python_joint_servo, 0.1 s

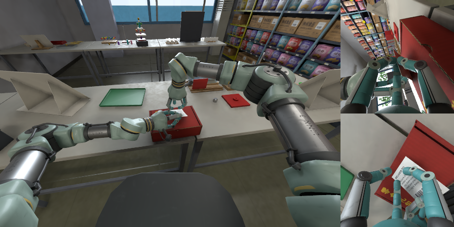R joints 100 14 -96 78 -119 97 25, 601 -28 114, 20 4 -98, -96 -17 -21, 29, tips 0 -23 146, 20 12 147, -20 11 146. L joints 69 39 -87 124 18 -35 94, 510 -41 121, 53 -82 -23, -41 -1 -91, 0, tips 0 8 146, 6 -5 145, -5 -4 146. Torso joints 249. Base. Head 0 42. Camera 110 1 510, 73 0 -68, 0 -100 0
right.servo_j([1.739, 0.239, -1.676, 1.358, -2.081, 1.694, 0.429])
right.gripper.move(0.029)
right.move_thumb(0.000, -0.023, 0.146)
right.move_index(0.020, 0.012, 0.147)
right.move_middle(-0.020, 0.011, 0.146)
left.servo_j([1.200, 0.684, -1.516, 2.156, 0.306, -0.608, 1.638])
left.gripper.move(0.000)
left.move_thumb(0.000, 0.008, 0.146)
left.move_index(0.006, -0.005, 0.145)
left.move_middle(-0.005, -0.004, 0.146)
torso.move(0.249)
base.move(0.000, 0.000, 0.000)
head.move(0.000, 0.742)

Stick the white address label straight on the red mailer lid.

left.servo_j([1.200, 0.687, -1.517, 2.152, 0.304, -0.599, 1.635])
left.move_thumb(0.000, 0.000, 0.142)
left.move_index(-0.002, 0.001, 0.140)
left.move_middle(0.005, 0.003, 0.140)
